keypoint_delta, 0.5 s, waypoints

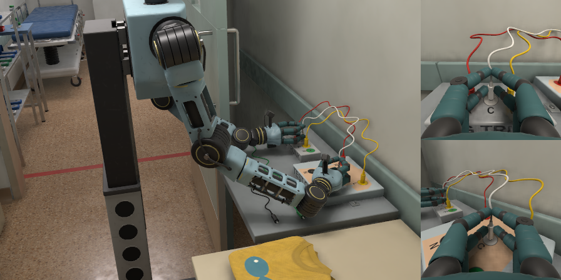R 356 676 1220, 54 0 84, 84 -5 -54, 0, tips 19 -5 131, 19 9 132, -19 11 131, -19 -12 130. L 289 676 1489, 98 -1 21, 21 0 -98, 0, tips 18 7 131, 19 -6 132, -19 -11 131, -19 12 131. Base. Camera 750, -2 42 91, 100 5 0

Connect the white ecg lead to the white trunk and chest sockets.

R501514500499500500499500500t500529480i500459467m500461471r500538473 L500514500502501495500501504t500471481i500540467m500539471r500461471 B500500500
